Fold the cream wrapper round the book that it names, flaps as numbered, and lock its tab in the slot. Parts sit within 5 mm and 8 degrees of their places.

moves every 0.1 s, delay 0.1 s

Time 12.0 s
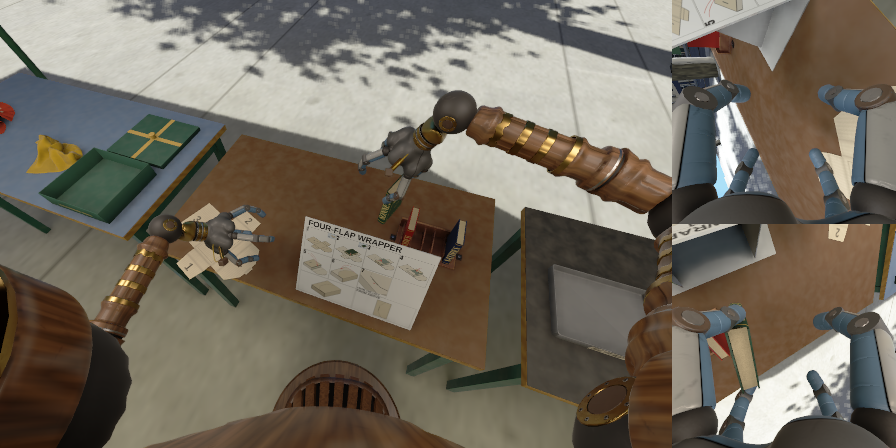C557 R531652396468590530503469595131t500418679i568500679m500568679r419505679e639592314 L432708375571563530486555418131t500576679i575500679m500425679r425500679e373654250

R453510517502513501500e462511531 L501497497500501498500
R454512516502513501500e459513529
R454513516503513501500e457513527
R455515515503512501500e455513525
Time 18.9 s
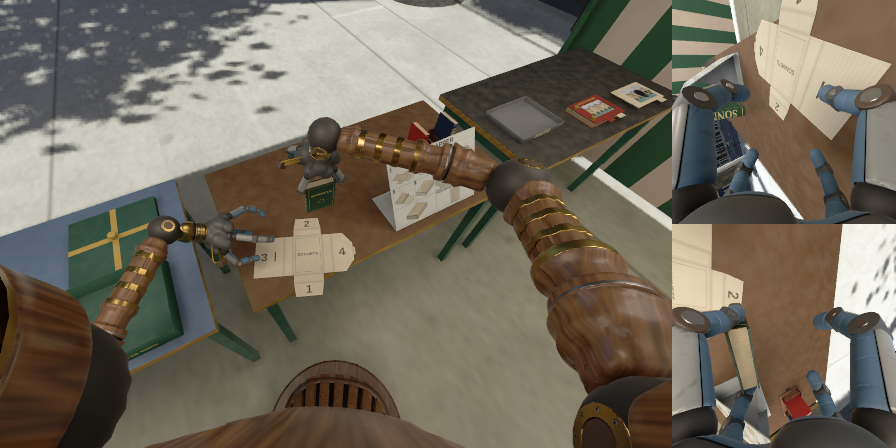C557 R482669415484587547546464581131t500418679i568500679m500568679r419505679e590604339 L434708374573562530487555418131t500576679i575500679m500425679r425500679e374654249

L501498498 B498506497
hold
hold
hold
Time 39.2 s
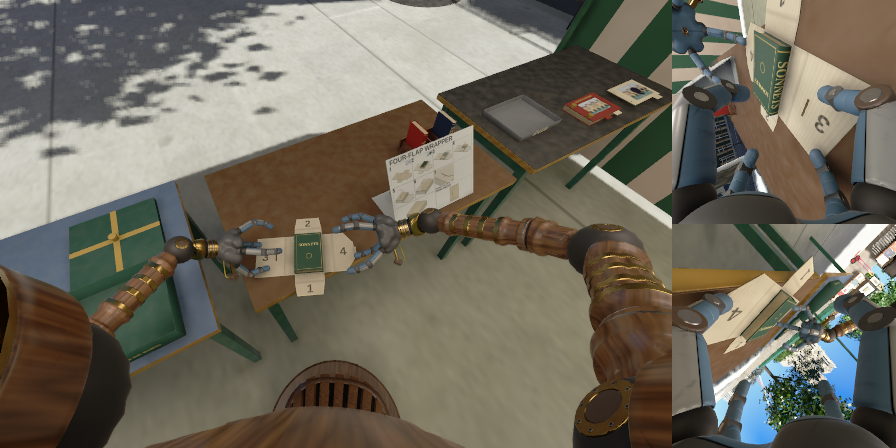C557 R511711368408539493461408497182t500398678i599500679m500599679r400500679e628618311 L438723372576556532491558419130t500574679i575500679m500425679r425500679e363645254

R495485499t500503501
R493482498
R489480498t500505501
R485479497t500506502
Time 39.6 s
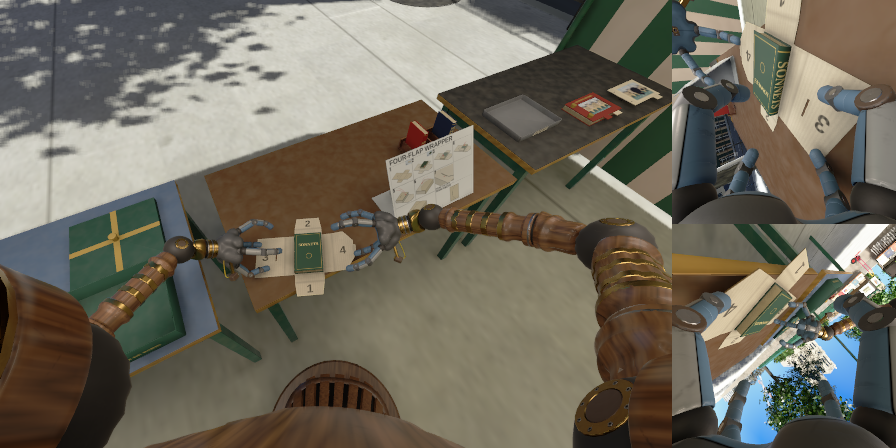C557 R509704368408539493461408497184t500396678i599500679m500599679r400500679e630613312 L438723372576557532491558419130t500574679i575500679m500425679r425500679e363645254

R480479497t500508502
R476481496t500509502
R473485496
R478488497
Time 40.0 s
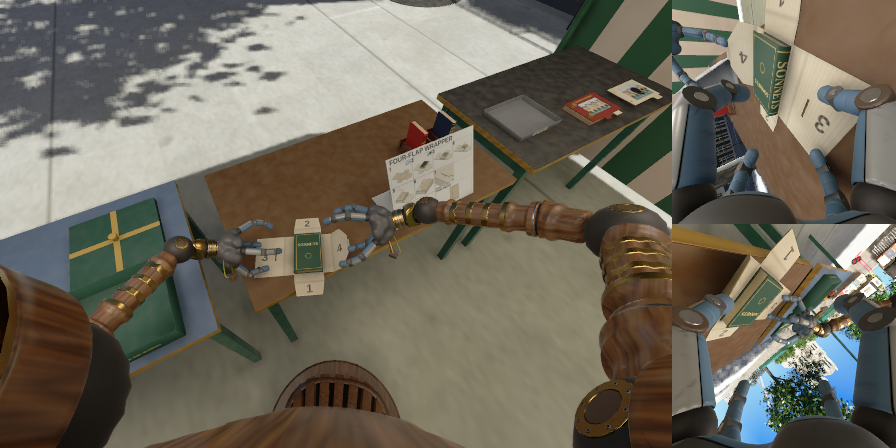C557 R502696368409540493460408497176t500404679i599500679m500599679r400500679e629608316 L438723372576557532491558419130t500574679i575500679m500425679r425500679e363645254

R504490502500500503500 L502502499
R531494507t500498500 L502498499
R543507512t500498500 L504489498r489502501
R541522514t500496499 L506482498e493494500
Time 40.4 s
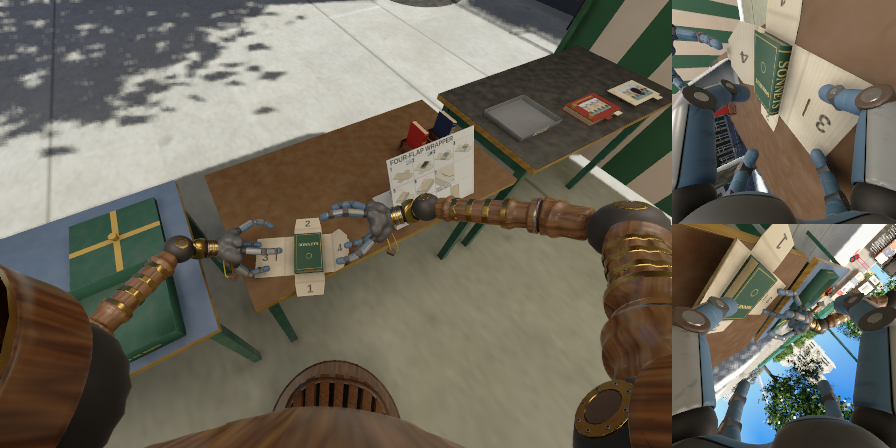C557 R507693370408538493462408497176t500404680i599500679m500599679r400500679e633607312 L439721371576557532491558419136t500581679i575500679m500425679r420502679e363644253

R531530514500500503500 L508481500t500497500r502499500
R520531512499500506500 L512484500t500492501r508498500
R509527505499500507500 L522486501t500491500r509497499
R502520500500500506500 L533487502
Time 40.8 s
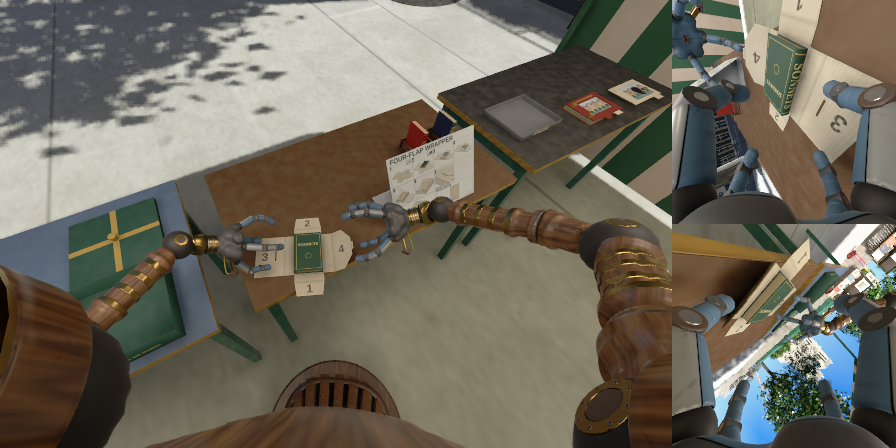C557 R519705375406532492468405498179t500401679i599500679m500599679r400500679e627620309 L443714371576556533491558419135t500580679i575500679m500425679r420501679e360642254

R500510499 L541490502r503499500
R500503499500500501500 L543495502500502499500e507505520
L542498501501507498500r501500500e510507526
R500500499 L539499501502512497500
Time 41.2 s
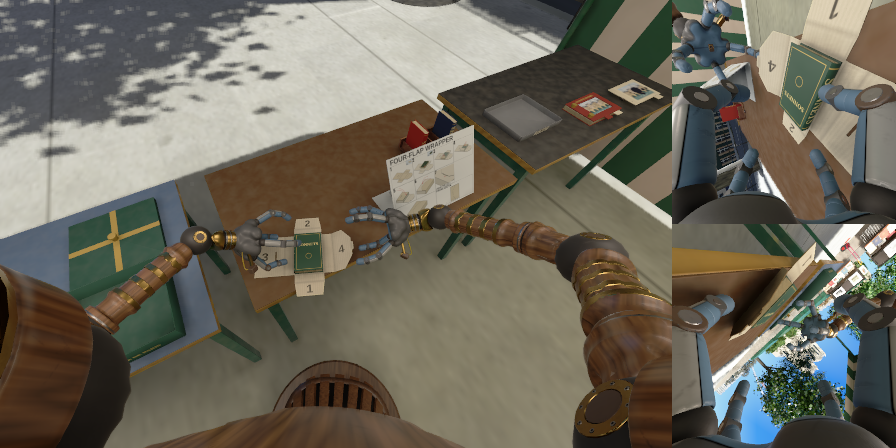C557 R519709375404527492473404498179t500401679i599500679m500599679r400500679e624624309 L460711373577556531490558420132t500576679i575500679m500425679r424500679e362644262

L533499501501514496500
L527499500501514496500
L520499499501512497500
L514499498501510497500
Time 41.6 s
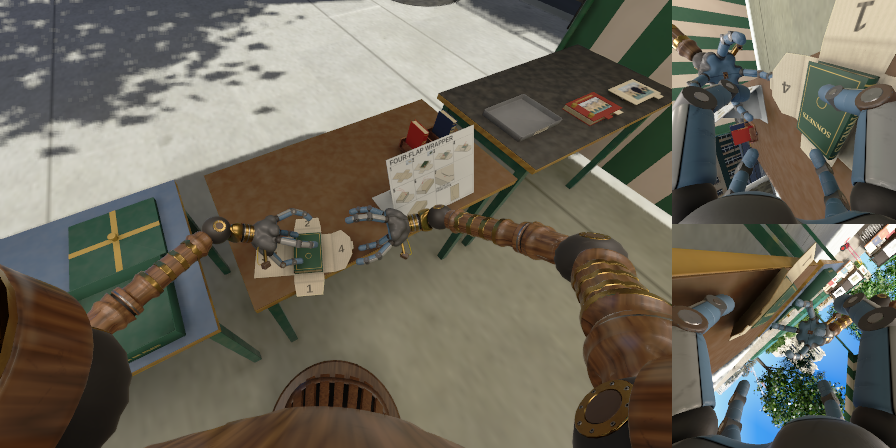C557 R519709375404528492473404498179t500401679i599500679m500599679r400500679e624624308 L474710372585551515477561424132t500576679i575500679m500425679r424500679e369647273

L509498499501507498500
L506499499500504499500
hold
hold
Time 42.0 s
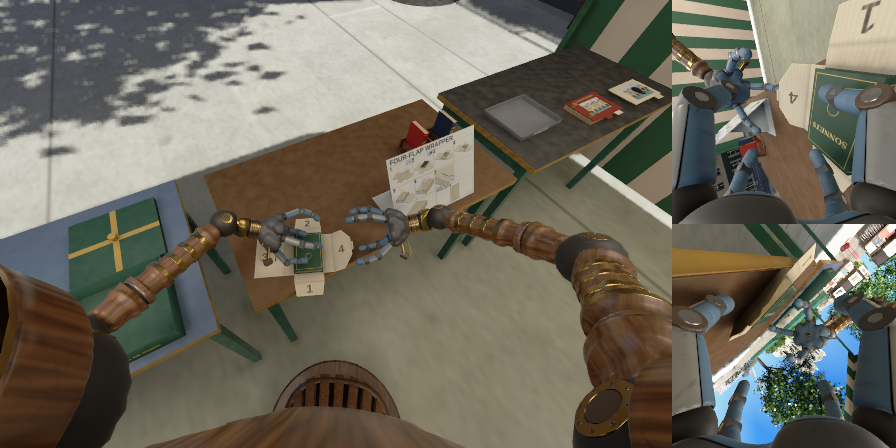C557 R519709375404528492473404498179t500401679i599500679m500599679r400500679e624624308 L478710372587549507471562427132t500576679i575500679m500425679r424500679e371648277

hold
hold
hold
L500500499
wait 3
R498500499 L504499499
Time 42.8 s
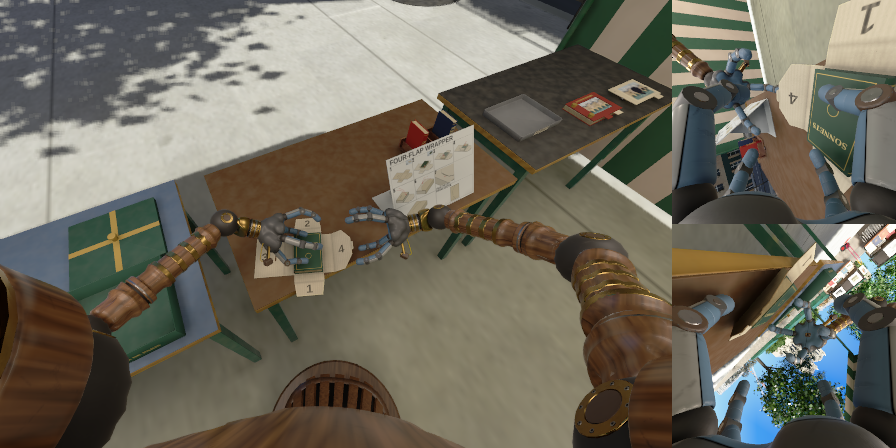C557 R519709375404528492473404498179t500401679i599500679m500599679r400500679e624624308 L478710372587549507471562427132t500576679i575500679m500425679r424500679e371648277

R495500499 L509498500
R494500499 L516498501e505500511
R494500498 L524498501e508501514
R494500498 L534499502e513504516
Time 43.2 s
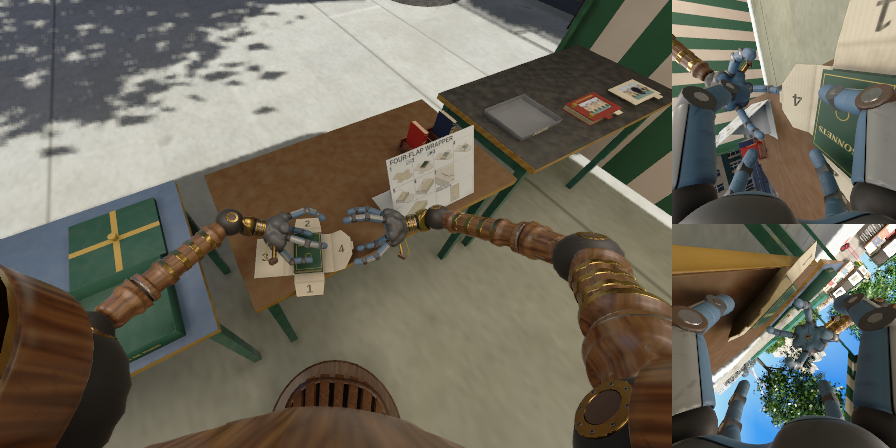C557 R516710375404528492472404498179t500401679i599500679m500599679r400500679e623625309 L485710373587549507471562427132t500576679i575500679m500425679r424500679e373649280

R495500499 L541499502e517506519
R497500499 L539500502e517506518
L534501502e516506516
L529507501e518507513
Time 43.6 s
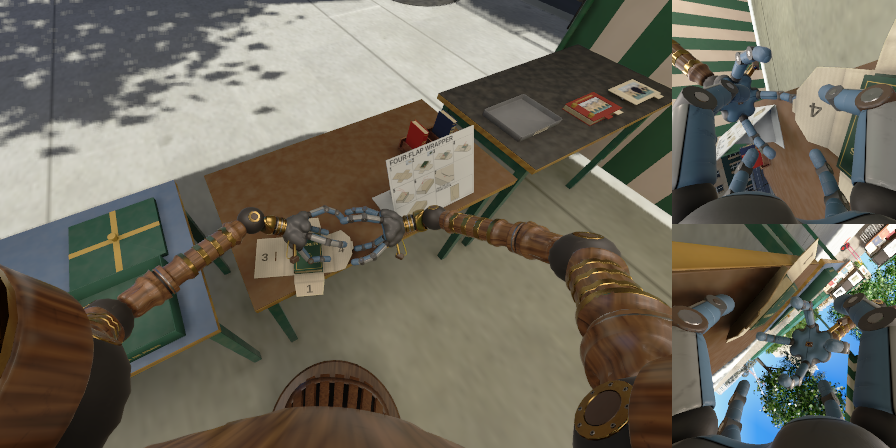C557 R514710375404527492473404498179t500401679i599500679m500599679r400500679e622625309 L501710374587549506471561427132t500576679i575500679m500425679r424500679e380651287

L524513500e519508510
L516516500e517508506
L509516500e513507503
L506513500
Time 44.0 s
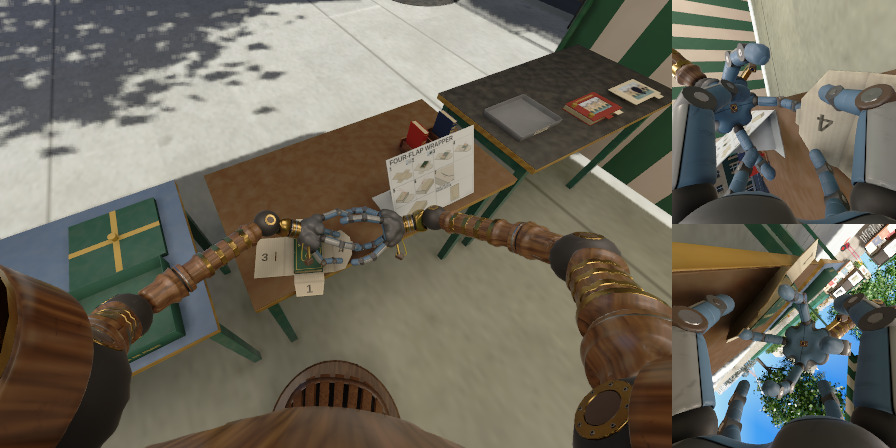C557 R514710375404528492473404498179t500401679i599500679m500599679r400500679e622625309 L509717374587548507471562427132t500576679i575500679m500425679r424500679e386654290

L507511500
L507508499
L505507499
R498498498 L503507499
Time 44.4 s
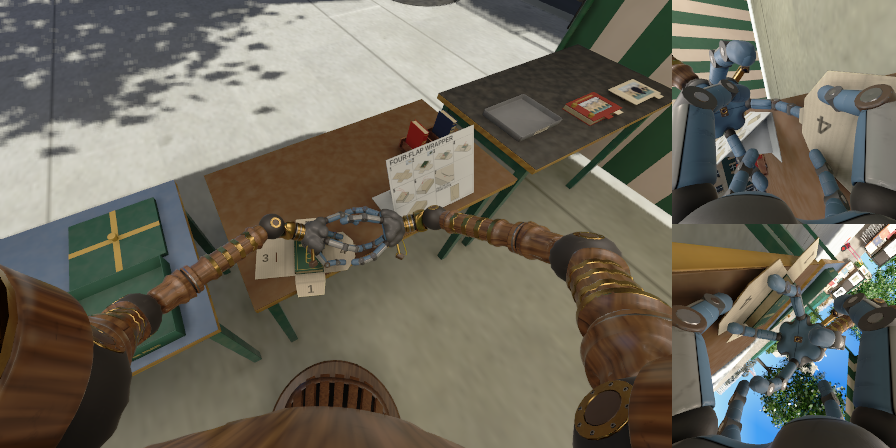C557 R515710375404528492472404498182t500398678i599500679m500599679r400500679e622625309 L511721375587549506471561426130t500574678i575500679m500425679r425499679e389656291

R497498498t500503501 L502507499
R495498498t500505501 L502507499
R494498499t500506502 L503506499t500503501r499503501
R493498499t500507502 L502504499t500504501
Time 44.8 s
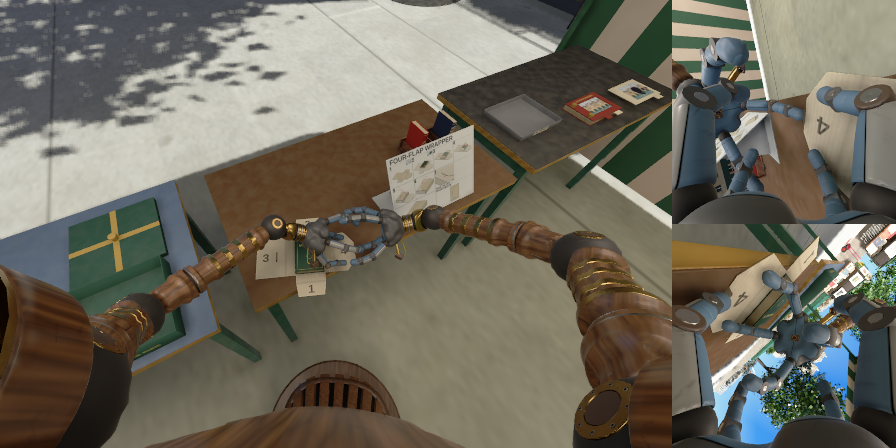C557 R513710375404529492472404498184t500396678i599500679m500599679r400500679e622624310 L512722375587549506471561426128t500573678i575500679m500425679r426497679e390656291

R492499498 Lt500505501r497504501
R492501498t500509502 Lt500506501r497505500
R491502498t500510503 Lt500507501r496505500
R492503498 Lt500508501r495505500
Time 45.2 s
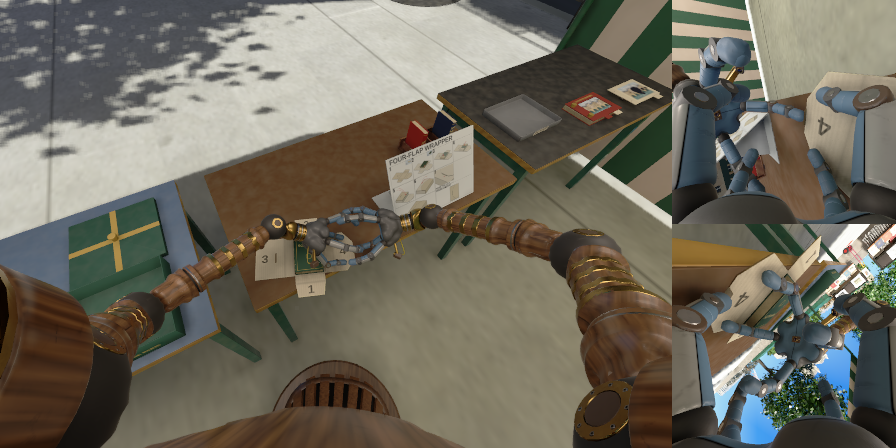C557 R512711375405530492470405497181t500399679i599500679m500599679r400500679e621624311 L512722375587550506471561426127t500572679i575500679m500425679r427499679e390656292

R495502498t500508502 Lt500509501
Lt500510500r493505500
Lt500511500
R497499498t500504500 Lr492504500
R497498498t500503500 L501503498t500512500
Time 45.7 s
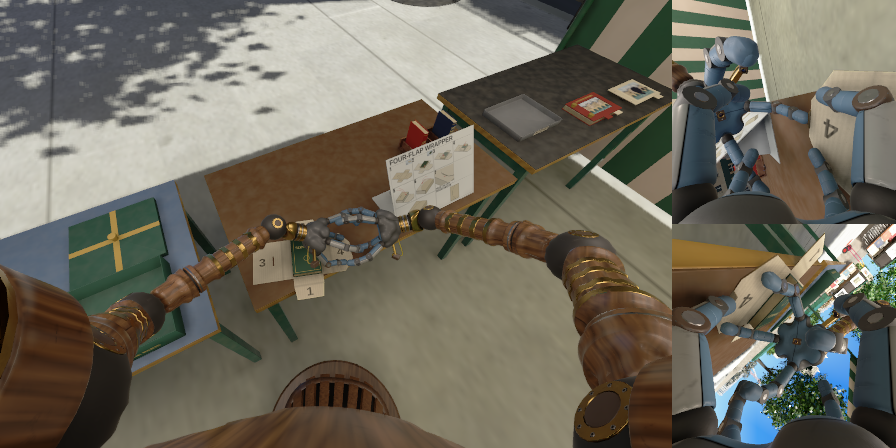C557 R511711375405529492471404497177t500403680i599500679m500599679r400500679e620625311 L512722375587549507471561426128t500572679i575500679m500425679r427500679e390656291

R498493498 L500499498r491504500
R501488499t500502501 L499494497t500513500r490504500
R510488500 L496485497r491502500
R518492500t500499500 L493479497t500506499e489492500
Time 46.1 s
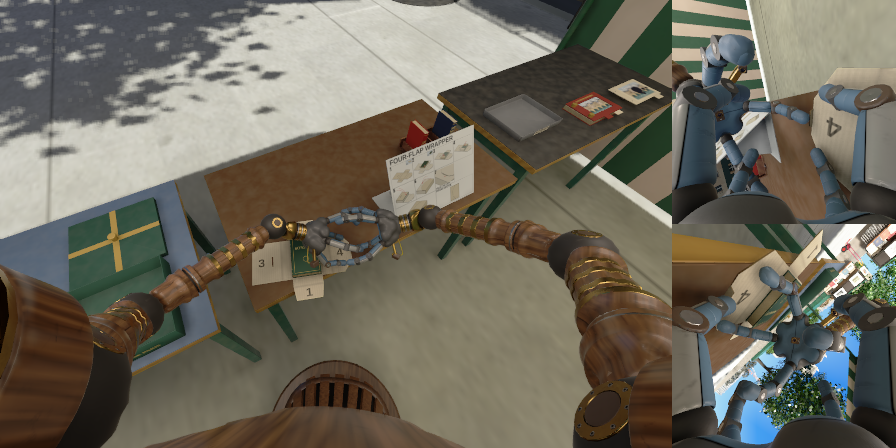C557 R512708375404528492472404498176t500404680i599500679m500599679r400500679e623623310 L512720375587549507471561426137t500582679i575500679m500425679r420504679e389655290

R514496500t500497499 L494485498t500496500r503497500e491493502
R505499499t500496499 L498494498t500492500r506496500
Lt500492500
hold
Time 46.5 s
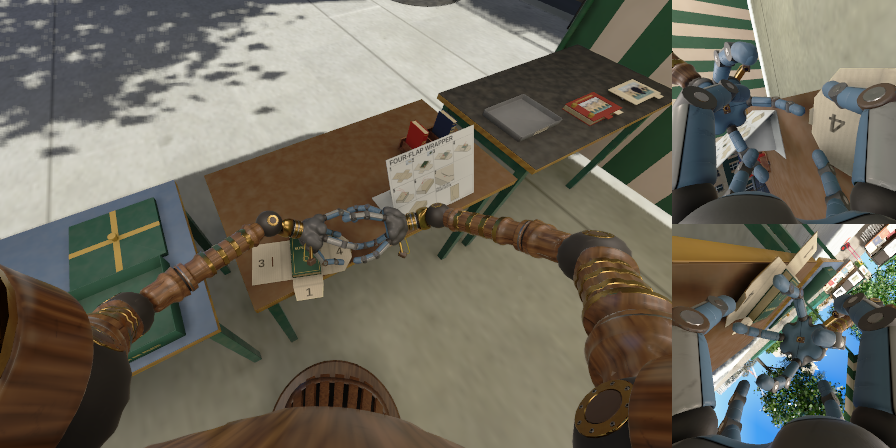C557 R516707375404528492473404498179t500401679i599500679m500599679r400500679e624623309 L510715374587549507471562427135t500579679i575500679m500425679r422501679e386653290

hold
hold
R495503499 L494501497
R491507499 L490503495
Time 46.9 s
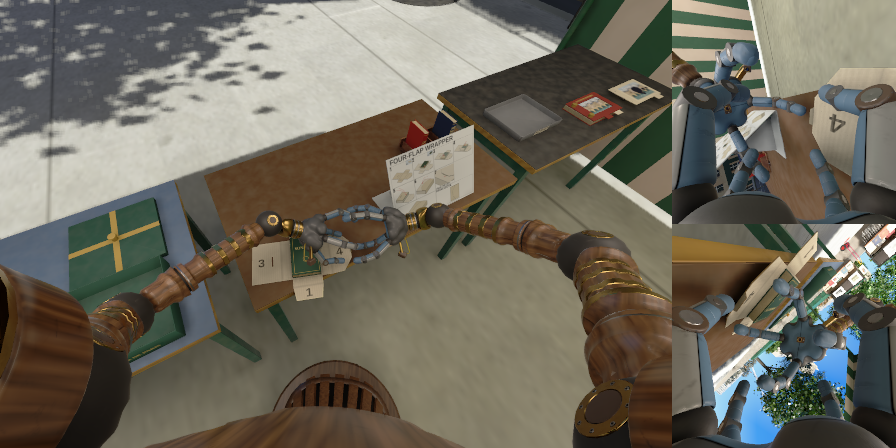C557 R516707375404528492473404498180t500400679i599500679m500599679r400500679e623623309 L510715374587549507471562427132t500576679i575500679m500425679r424500679e385654289

R491506498 L493505497
R494503499 L499507498
R495501499 L503508499
R496500498 L503508499
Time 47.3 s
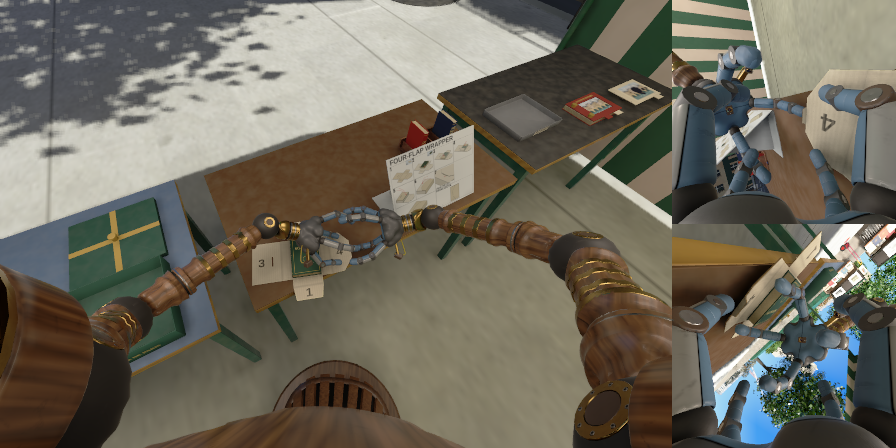C557 R513710375404527492473404498180t500400679i599500679m500599679r400500679e621625310 L508718373587548507472562427132t500576679i575500679m500425679r424500679e387655288

R497499498 L503507499
L504506500
R498499498 L503506500
R497499498t500502500 L502506500
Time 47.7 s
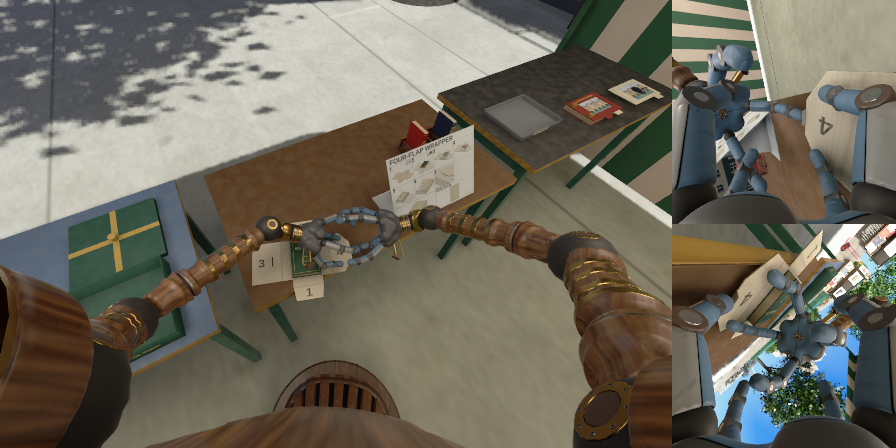C557 R512710375404528492472404498182t500398679i599500679m500599679r400500679e621625310 L509721374587549507471561427131t500575679i575500679m500425679r424499679e389656289

R496499498 L501505499r501501500
R495498499 L501505499r500502500
R494498498t500503501
R493499498t500505501 Lt500504501r499504500
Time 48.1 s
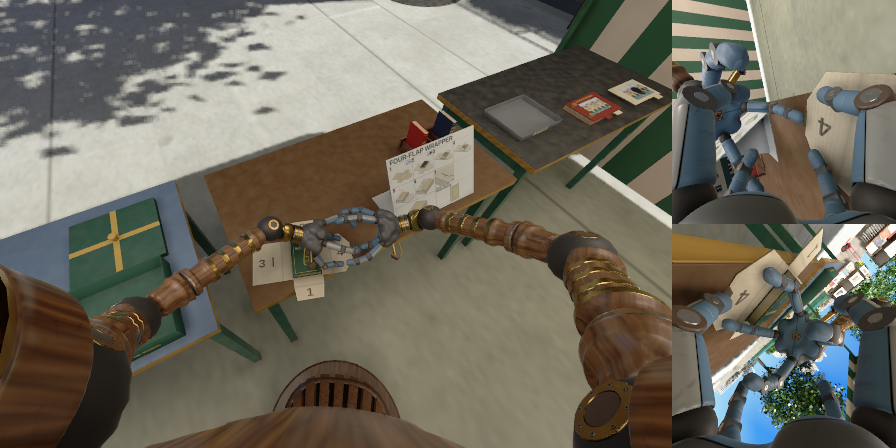C557 R510710375404528492472404498183t500397678i599500679m500599679r400500679e621625311 L509722374587549506471561426128t500573678i575500679m500425679r426497679e389656289

R492501498 Lt500505501r498504500
R492503497t500506502 Lr498505500
R492503497t500506502 Lt500506501r497505500
R493503497 Lt500507501
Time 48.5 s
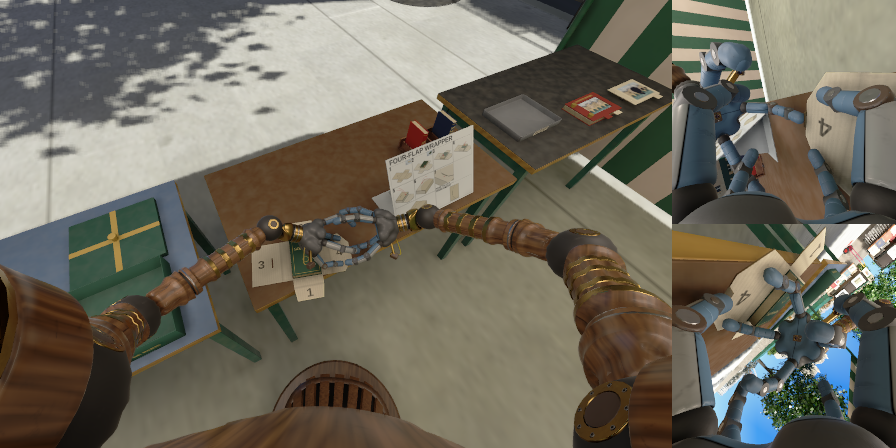C557 R509711375405530493470405497180t500400678i599500679m500599679r400500679e620624312 L509722374587550506471560426128t500573679i575500679m500425679r427499678e388655290

Lr495504501
Lt500508501
Rt500501501 L503504499t500508500r494504500
Lt500509500r493504500
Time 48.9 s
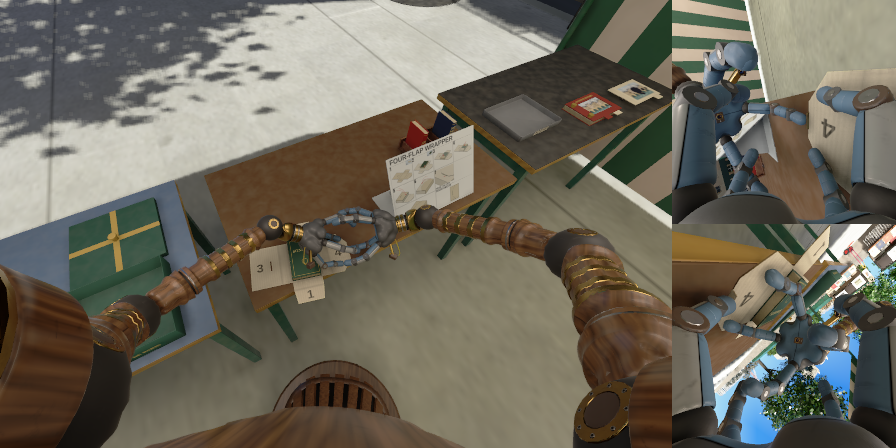C557 R508711375405530492470405497178t500402679i599500679m500599679r400500679e619625311 L509722374587550506471561426128t500573679i575500679m500425679r427500679e389656290

R498499498t500501500 Lt500510500
Lt500510500r492504500
Rt500501500
Rt500500501 Lt500511500r491503500
Rt500500501 Lr490503500
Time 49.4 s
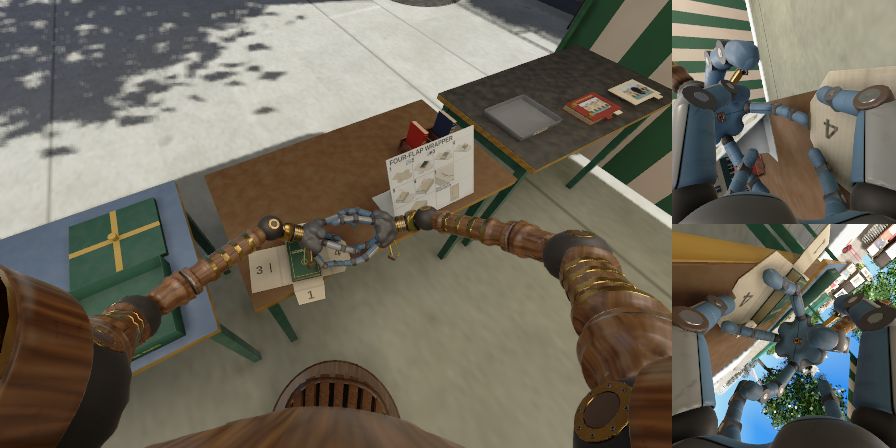C557 R508711375405529492471404497179t500401679i599500679m500599679r400500679e619626311 L509722374587549506471561426129t500573679i575500679m500425679r427501679e389656290

R498499498t500499500 L501504498t500512500
R499494498 L500499498r489503500
R501489499 L499494498r489502500
R511489501 L496485497t500510499e492495499
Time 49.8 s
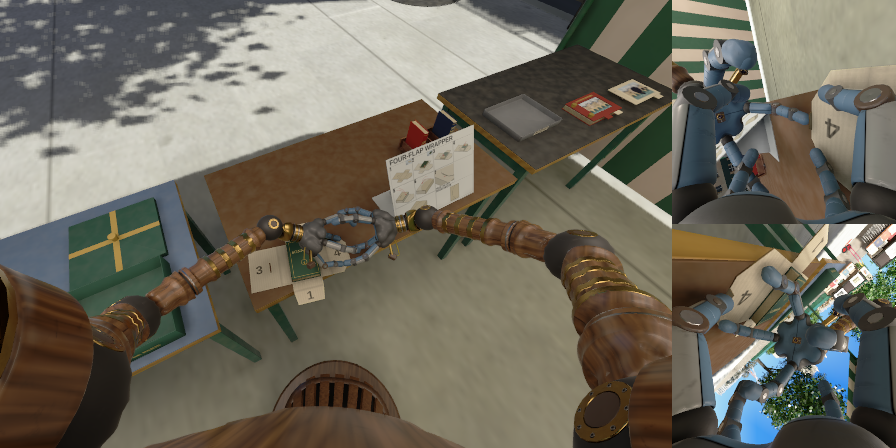C557 R508709375404528492472404498180t500400679i599500679m500599679r400500679e621625311 L509721374587549507471561426135t500580679i575500679m500425679r421502679e388655289

R518492501 L493479497e488492500
R514495500 L494484498t500495500r504498500
Lt500491501r507498500
Lr507498500
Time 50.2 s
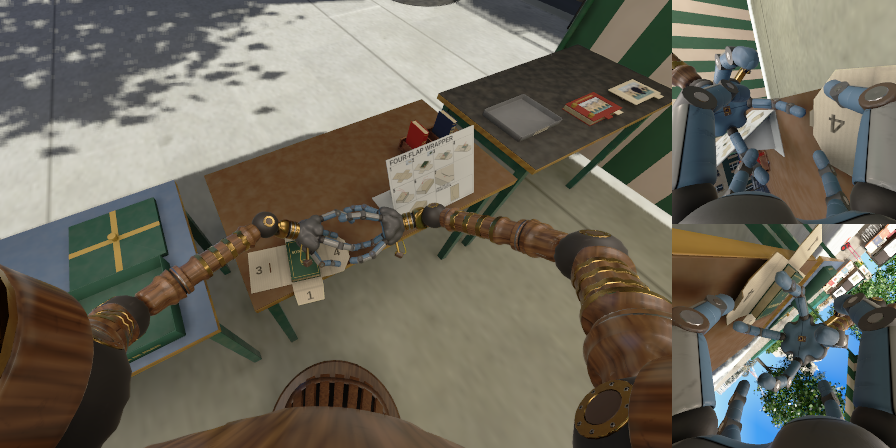C557 R513707375404528492472404498180t500400679i599500679m500599679r400500679e623623310 L507715373587549507471562427136t500580679i575500679m500425679r420501679e384653289

Lt500496500
hold
R500500499
R499500499 L499500498
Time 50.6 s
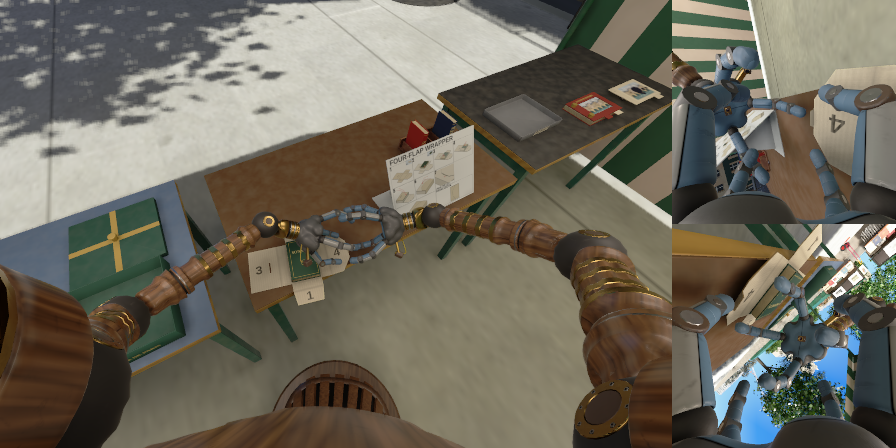C557 R513707375404528492473404498180t500400679i599500679m500599679r400500679e623623309 L507715373587549507471562427132t500576679i575500679m500425679r424500679e384653288

R495504500 L494501497
R491508501500501500500 L491503496
R491507500 L494505497
R494504498 L499507498
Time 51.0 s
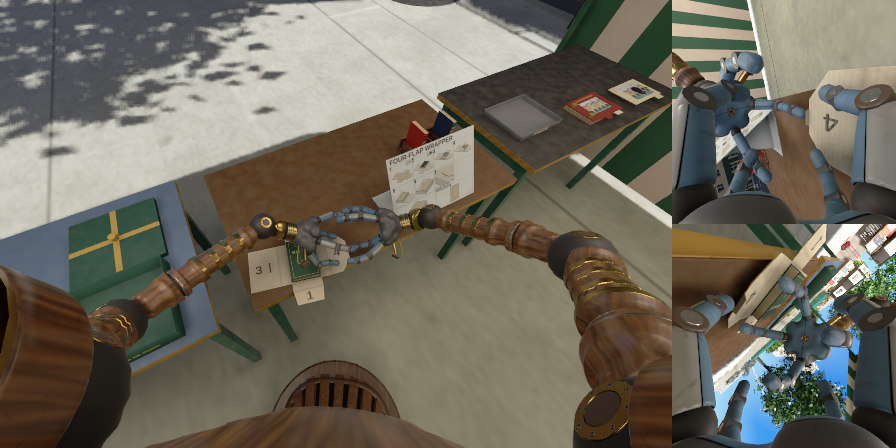C557 R511710376404527493473404498180t500400679i599500679m500599679r400500679e620626310 L505717373587549507472562427132t500576679i575500679m500425679r424500679e384654286

R495501497 L502508499
R495500497 L503508499
R497499498 L504507499
R499499499 L504506500
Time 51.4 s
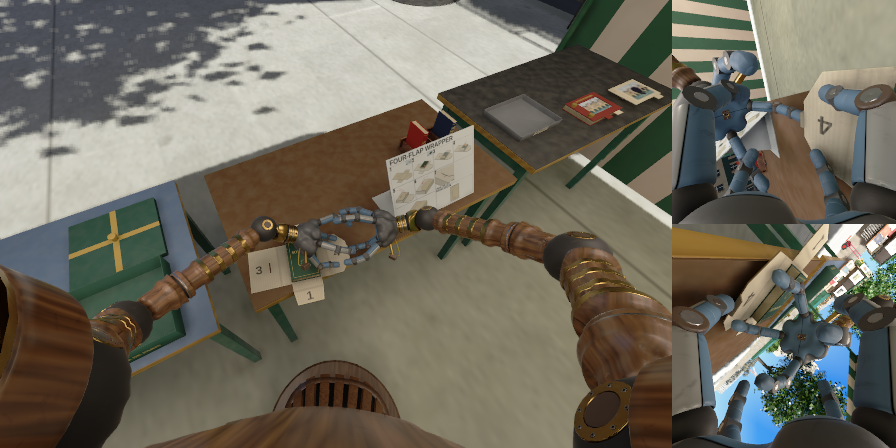C557 R508710375404527493473404498180t500400679i599500679m500599679r400500679e620626310 L506720373587548507472562427132t500576679i575500679m500425679r425500679e386655286

R499499499 L503506500
R498499499t500502500 L502507499
R496499498 L501507499
R495498498t500504500 L501507499t500501500r498501500
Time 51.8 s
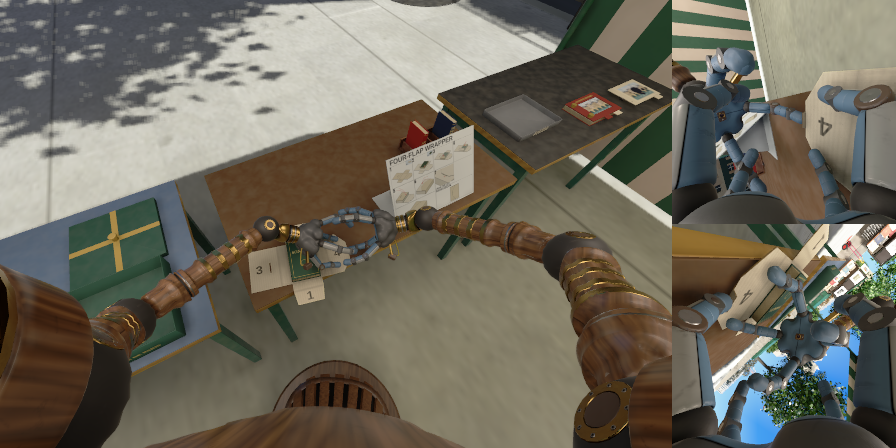C557 R508710375404528493472404498183t500397678i599500679m500599679r400500679e619626311 L506722373586550506471560426130t500575679i575500679m500425679r426499679e387655288

R494498498 Lr498502500
R493498497t500505501 Lt500502500
R493500497t500506502 L501504499r497503500
R493502497t500507502 Lt500504500
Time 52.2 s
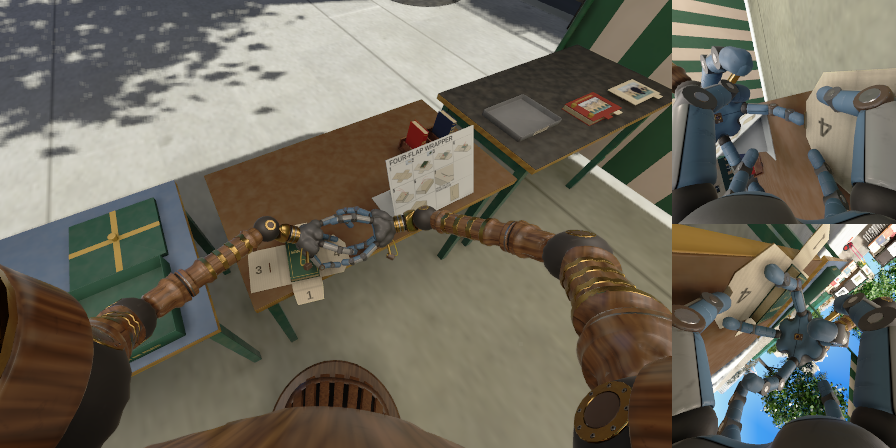C557 R506710375405529493471404498183t500397678i599500679m500599679r400500679e619625311 L506722373586550506471560426128t500573679i575500679m500425679r426498679e387655288

R494503497t500507502 Lt500505500r496504501
R494503496t500506502 Lt500506500
Lr494505501
Lt500508501r493505500
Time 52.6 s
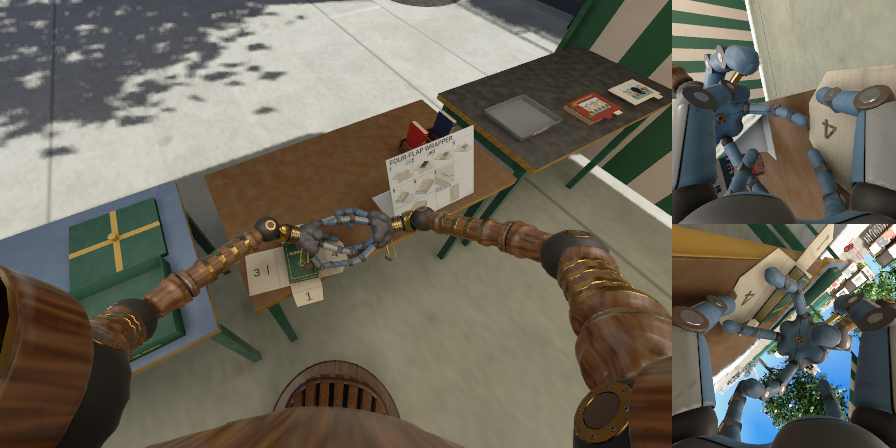C557 R505712375405529493471404498177t500403679i599500679m500599679r400500679e618626311 L506722373587549507471561426127t500572678i575500679m500425679r427498679e387656288

Lt500509501
Rt500501500 Lr492505500
Lt500510501
Lt500510500r491505499
Rt500500501 Lt500511500
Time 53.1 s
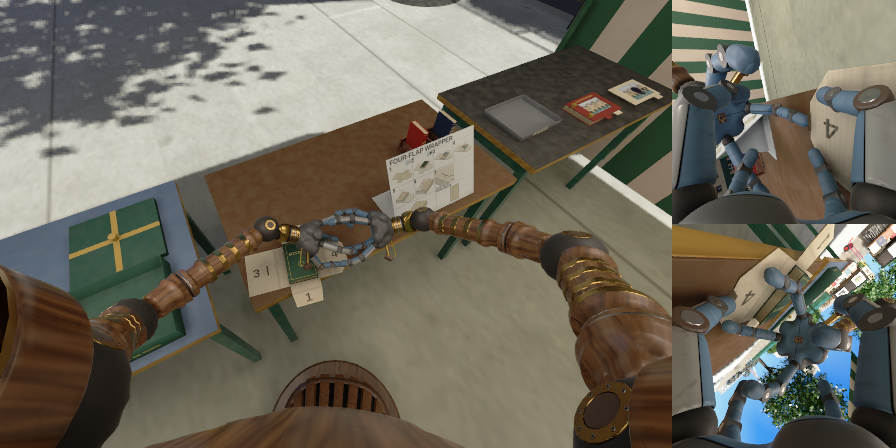C557 R505711375405529493471404498178t500402679i599500679m500599679r400500679e618627311 L506722374587549506471561426128t500573679i575500679m500425679r427500679e387656288

Rt500499500 L501504498r490505500
Lt500512500r490504500
Lr489504500
Rt500499500 Lt500513500
Lr488504500
Rt500498500 Lt500514500
hold
Rt500498499 Lt500514500r487503499
Rt500498499 Lt500515500
Rt500497499 Lr486503499
Lt500515499
Lt500516499
Lr486503499
hold
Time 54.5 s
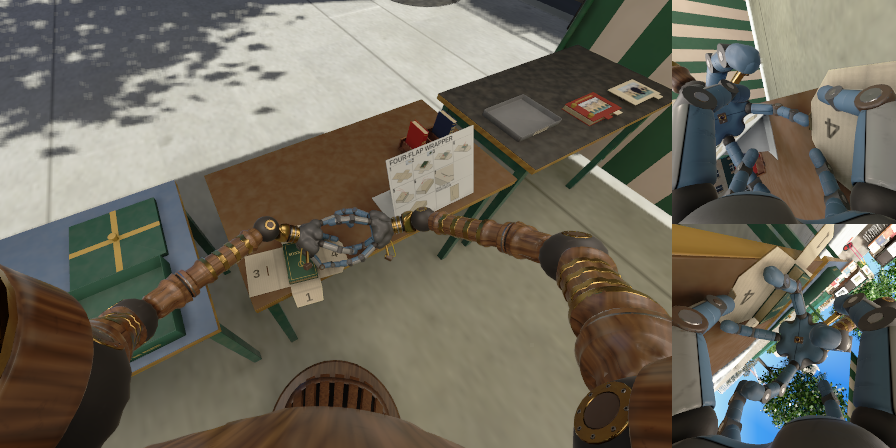C557 R505711375404529493472404497179t500401679i599500679m500599679r400500679e618627311 L507722374587549507471561427130t500575679i575500679m500425679r425501679e387656288

R498500498t500497500 Lt500516499r486502499
R499495499 L500500497
R502489499 L498494497r486502499e496498500
R511489501 L494486497e491495500
R518493503t500501500 L492481496t500506500r495501500e489493499
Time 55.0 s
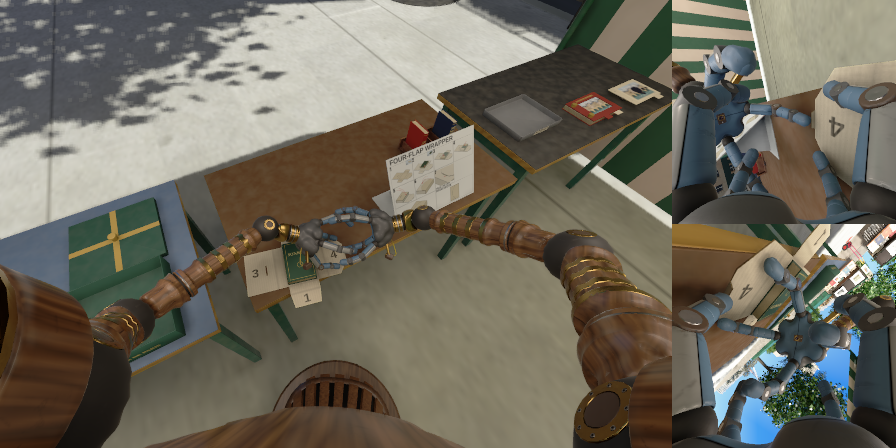C557 R507708375404528493472404498182t500398679i599500679m500599679r400500679e621625310 L506719373587549507471561426144t500588678i575500679m500425679r413502678e385654287

R513496502t500502500 L495485497t500493501r507499501
Lt500488501r511498501
Lt500488501r511498501
hold
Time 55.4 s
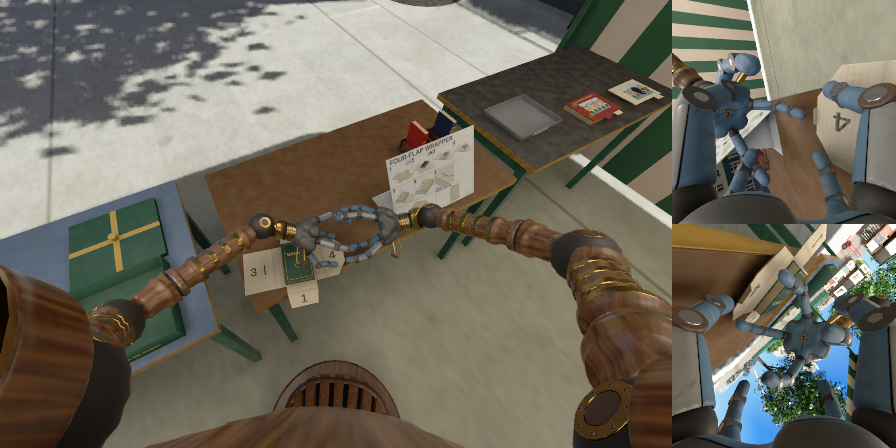C557 R510707376404527493473404498180t500400679i599500679m500599679r400500679e622624310 L504715372587549507471562427134t500579679i575500679m500425679r421501679e383653287

Lt500497500r503499500
L500499499
hold
hold
R494501493 L491503495
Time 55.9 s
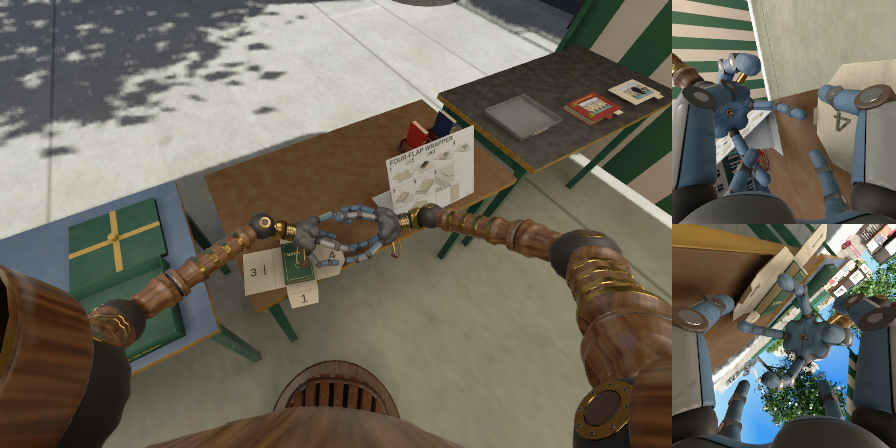C557 R510707376404527493473404498180t500400679i599500679m500599679r400500679e622624310 L504715372587549507471562427131t500576679i575500679m500425679r424500679e383653286

R490502488 L484507492
R492504490 L488510495
R498505496 L497510500
R500506499 L502510502
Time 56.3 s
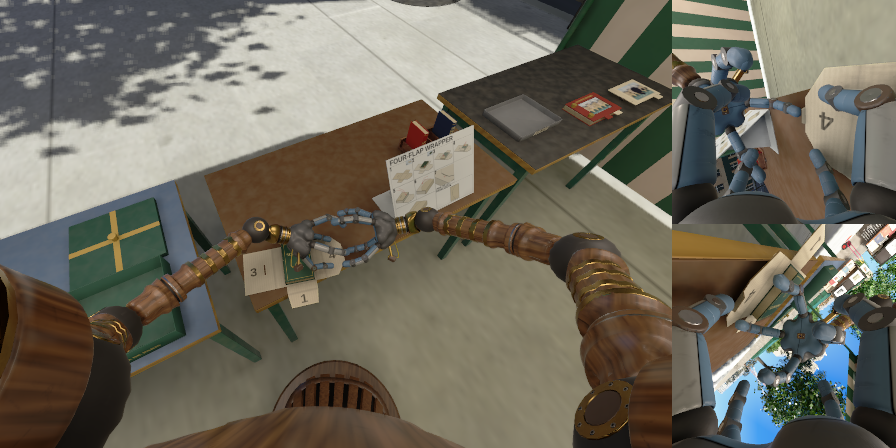C557 R508709373404528493473404498180t500400679i599500679m500599679r400500679e622626309 L500719371587548507472562427131t500576679i575500679m500425679r424500679e383654283

R499504500 L503510501
R498502499 L502509499
R498501498 L500509499
L499509499
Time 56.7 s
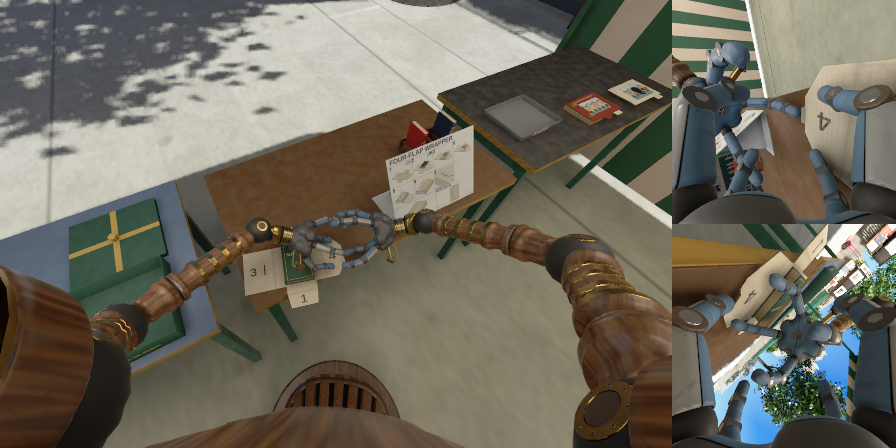C557 R507711373404527493473404498180t500400679i599500679m500599679r400500679e620627309 L500722372586550506470559425129t500574679i575500679m500425679r425499679e383654286

L499510498r499501500
L499509498t500503500r498503500
Lt500504499
L499506499504501496500t500507500r496506501
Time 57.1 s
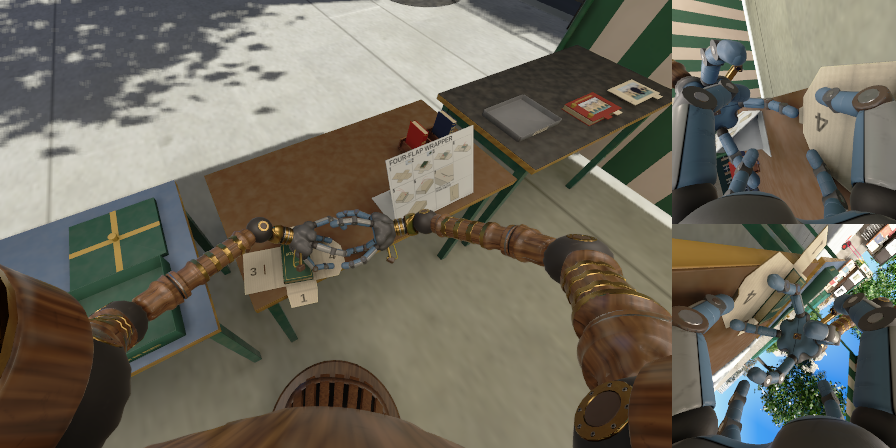C557 R507711373404527493473404498180t500400679i599500679m500599679r400500679e620627310 L500723372586551506470559425126t500571679i575500679m500425679r427495678e384655286

L500506500t500508500r495507501
R500499500 Lt500510500r495508500
Lt500510500r494508500
Lt500511501r494509500
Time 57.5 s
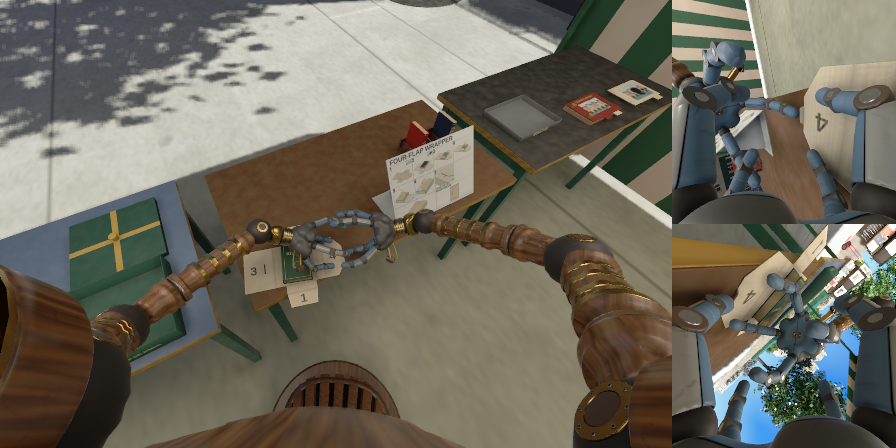C557 R507711373404527493473404498180t500400679i599500679m500599679r400500679e620627310 L500723372587549507471560426127t500571678i575500679m500425679r427496679e385655285

Lt500512501r493510501
R499500499 Lr493510501
R497500498 Lt500513500r492510500
R497500498 Lr492510500
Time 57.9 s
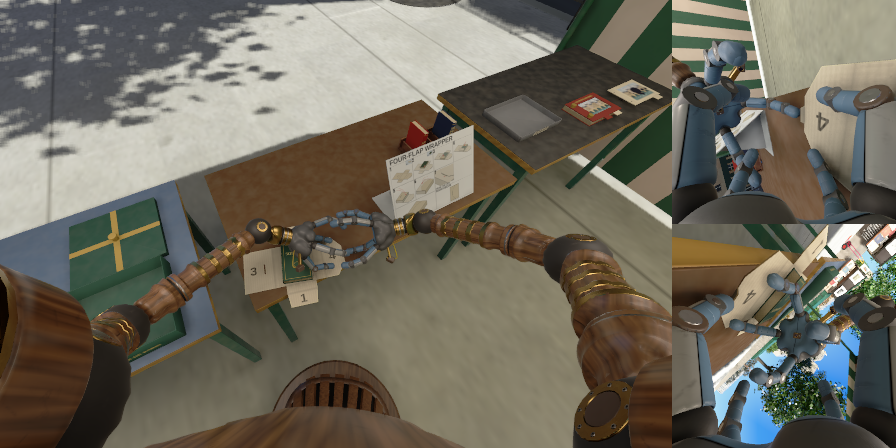C557 R506711373404527493473404498180t500400679i599500679m500599679r400500679e620627310 L500722372587549507471561426128t500573679i575500679m500425679r427498679e385655285

R497499499 Lt500514500r491510499
R498498499 Lr491510499
R498498499 Lt500514500r490511499
R498498499 Lt500515501
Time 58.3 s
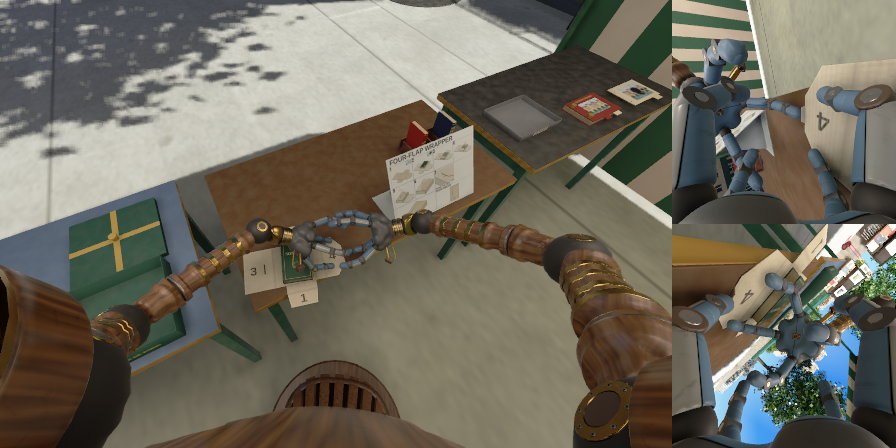C557 R505711373404528493473404498180t500400679i599500679m500599679r400500679e620627310 L500722372587549506471561426129t500573678i575500679m500425679r426499679e385655285

R497498499 Lt500515501
R496498498 Lt500515500r489511500
R495499498 Lt500516500
Lr488511500
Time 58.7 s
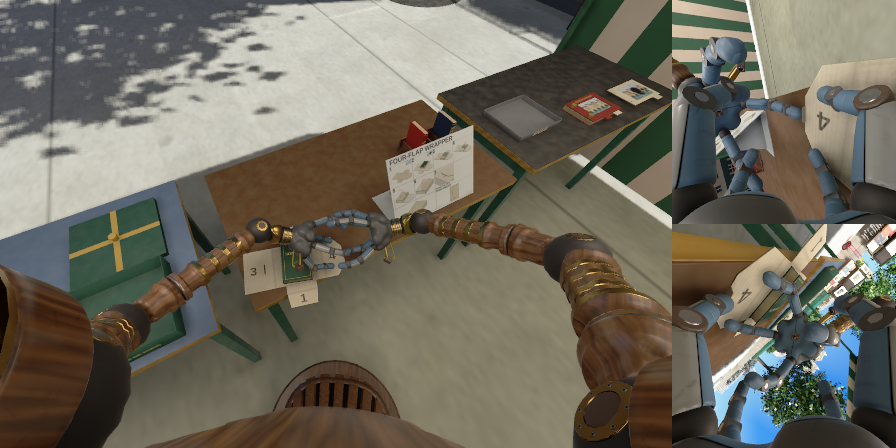C557 R503710372404528493472404498180t500400679i599500679m500599679r400500679e620627311 L500722372587549506471561426129t500574679i575500679m500425679r426500679e385655285

R498499499
Lt500517499
Lr487510499
Rt500502501
Lt500517499
